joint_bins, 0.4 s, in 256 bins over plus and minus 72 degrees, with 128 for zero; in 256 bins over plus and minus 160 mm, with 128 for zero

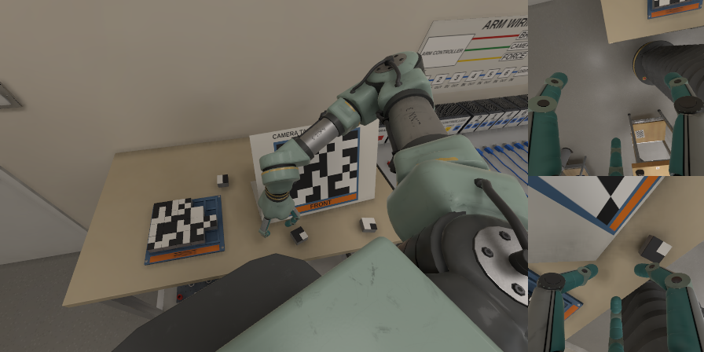R joints 93 47 -127 131 -135 74 74, 341 -227 83, 0 0 -100, -100 9 0, 60, tips 0 -38 146, 33 19 146, -33 19 146. L joints -8 127 15 117 -82 93 -87, 354 384 408, 0 0 -100, 0 -100 0, 142, tips 0 82 147, 71 -41 147, -71 -41 147. Torso joints 489. Base. Head -31 50. Camera 91 -39 670, 55 -33 -77, -52 -86 0

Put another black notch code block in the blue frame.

120 145 131 131 120 131 113 109 128 128 128 128 128 128 128 128 128 127 128 128 128 128 128 128 255 128 128 128 128 128 128 128 128 128 129 128 128 128 128 128
